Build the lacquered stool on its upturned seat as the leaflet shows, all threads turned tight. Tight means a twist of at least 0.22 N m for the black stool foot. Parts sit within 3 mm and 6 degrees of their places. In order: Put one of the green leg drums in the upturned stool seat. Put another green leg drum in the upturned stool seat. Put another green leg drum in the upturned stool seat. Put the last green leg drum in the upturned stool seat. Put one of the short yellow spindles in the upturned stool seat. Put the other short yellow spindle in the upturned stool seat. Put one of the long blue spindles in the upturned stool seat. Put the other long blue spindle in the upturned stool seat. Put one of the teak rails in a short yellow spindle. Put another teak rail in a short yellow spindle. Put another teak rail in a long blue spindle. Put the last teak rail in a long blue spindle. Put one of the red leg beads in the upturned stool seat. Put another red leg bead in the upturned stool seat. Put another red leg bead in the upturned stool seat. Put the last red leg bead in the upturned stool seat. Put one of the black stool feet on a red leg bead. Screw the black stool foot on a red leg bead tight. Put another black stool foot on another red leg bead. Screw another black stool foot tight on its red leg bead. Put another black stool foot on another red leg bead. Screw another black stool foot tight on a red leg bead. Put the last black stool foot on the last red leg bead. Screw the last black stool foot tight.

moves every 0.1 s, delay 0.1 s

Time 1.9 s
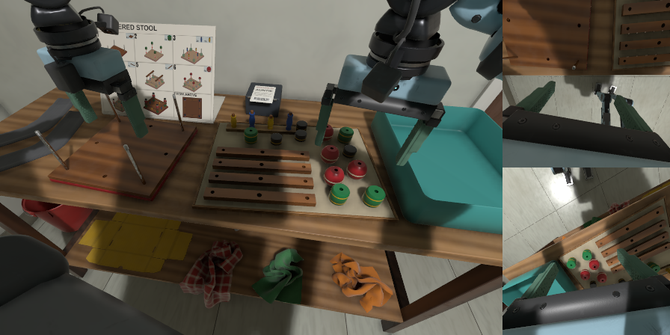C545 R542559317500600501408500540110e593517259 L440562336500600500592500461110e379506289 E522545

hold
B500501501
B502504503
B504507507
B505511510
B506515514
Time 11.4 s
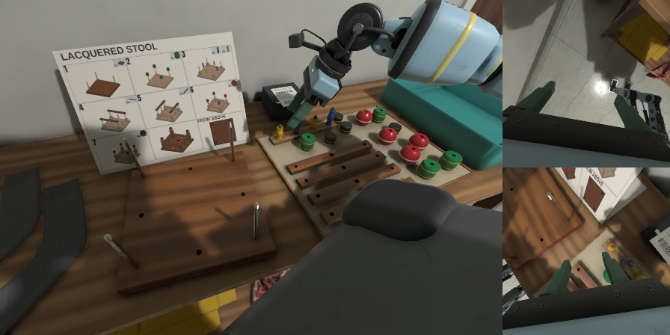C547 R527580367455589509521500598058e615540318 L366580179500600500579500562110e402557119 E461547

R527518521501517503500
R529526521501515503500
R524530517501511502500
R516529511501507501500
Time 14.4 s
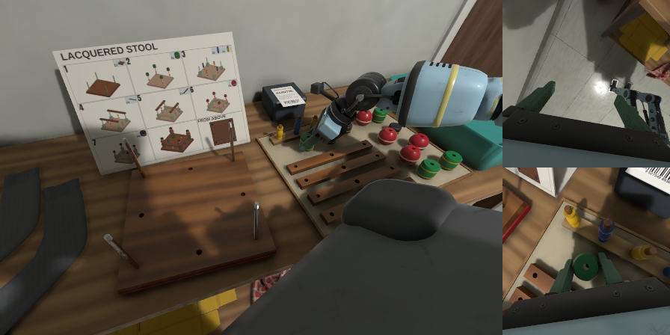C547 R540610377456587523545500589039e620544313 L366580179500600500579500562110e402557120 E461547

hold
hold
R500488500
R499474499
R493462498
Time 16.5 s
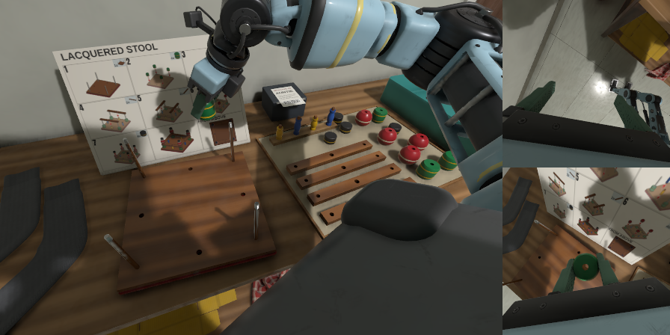C547 R472567356455587522545500589038e573532338 L366580179500600500579500562110e402557120 E461547

R450500484
R455501485e456496498
R463503488e464497496
R475506492e475499497
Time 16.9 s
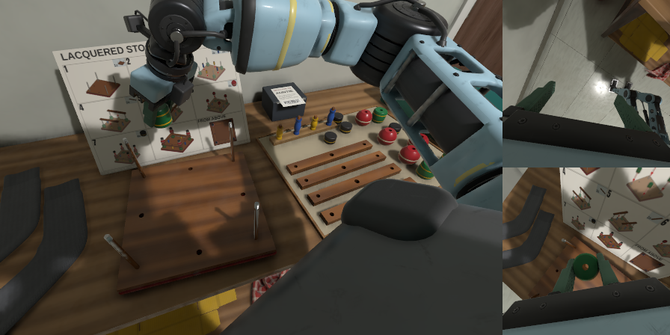C547 R450568349455587522545500589038e552530339 L366580179500600500579500562110e402557120 E461547

R484508494
R492504497
hold
R500499501499500500500
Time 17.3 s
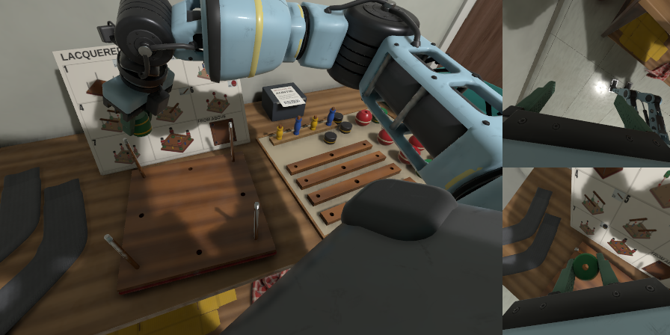C547 R442570346455586523545500589038e544531338 L366580179500600500579500562110e402557120 E461547

hold
hold
hold
R490501499
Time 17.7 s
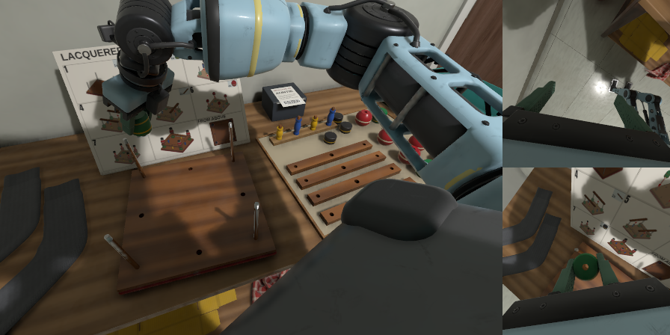C547 R442570347455587522545501589038e544531338 L366580179500600500579500562110e402557120 E461547

R480502499
R474504498500500499500
R476505499
R485509499
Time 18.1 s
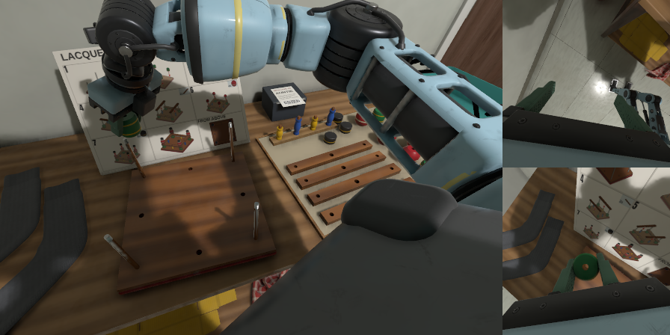C547 R434571346456587521545501589038e534531336 L366580179500600500579500562110e402557120 E461547

R494511500
R499512500
R500510500
R500506500
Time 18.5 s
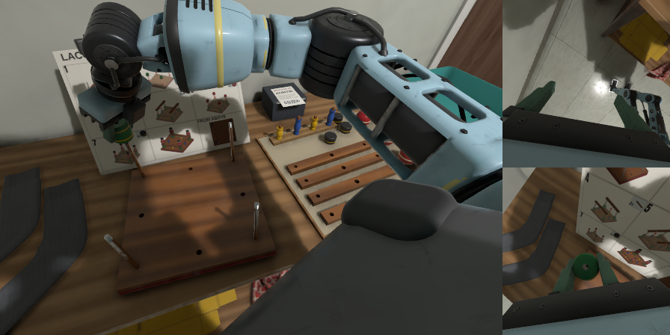C547 R431575346456587522545500589038e532533336 L366580179500600500579500562110e402557120 E461547

hold
R501501500
hold
R500502500
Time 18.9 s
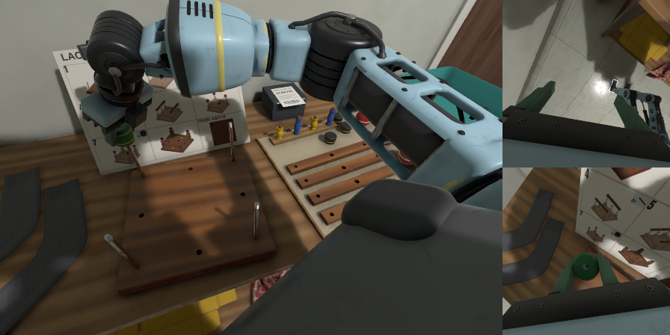C547 R431577346456587522545500589038e533534336 L366580179500600500579500562110e402557120 E461547

R500513500
R500526500
R500534500
R500536500
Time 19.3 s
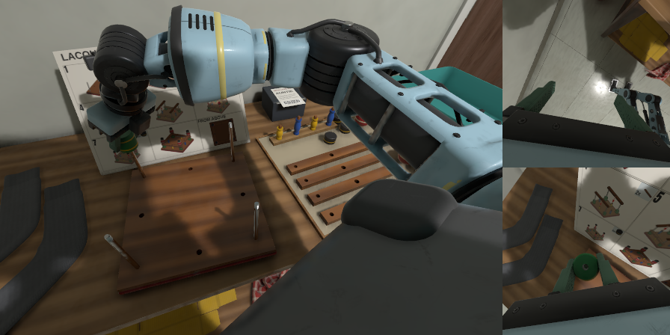C547 R431583346456587522545500589038e533537336 L366580179500600500579500562110e402557120 E461547

R500537500e499515500
R500536500
R500530500
R501524499
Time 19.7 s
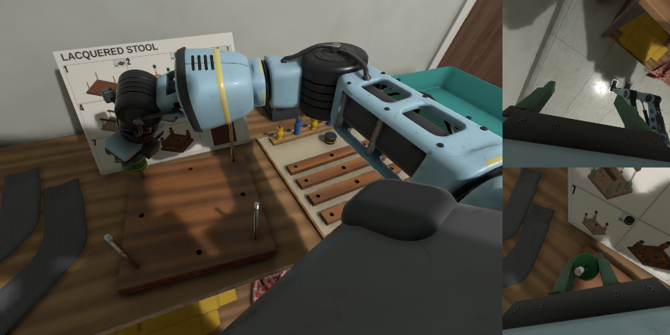C547 R431598346456587522545500589038e532544336 L366580179500600500579500562110e402557120 E461547

R500516500
R500510500500500500518
R500504500
hold
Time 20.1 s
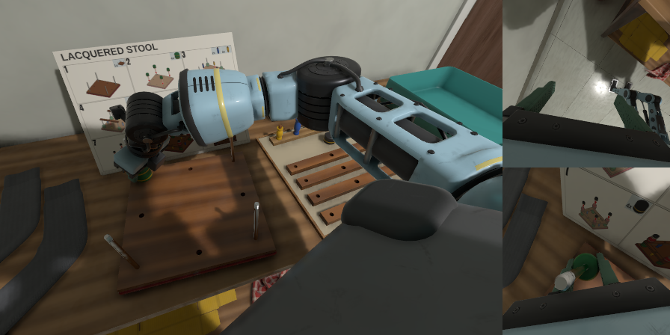C547 R431606346456587522545500589045e532548336 L366580179500600500579500562110e402558120 E461547

hold
R500500500
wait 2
R500488500
R500474500
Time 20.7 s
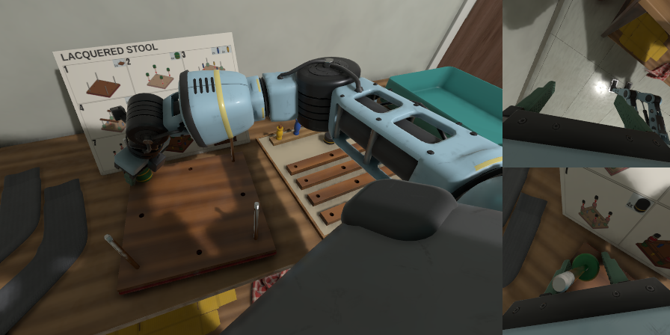C547 R431605346456587522545500589056e532548336 L366580179500600500579500562110e402557120 E461547

R500460500
R501453500
R504447502e505472501
R509449504500501499500e509472501
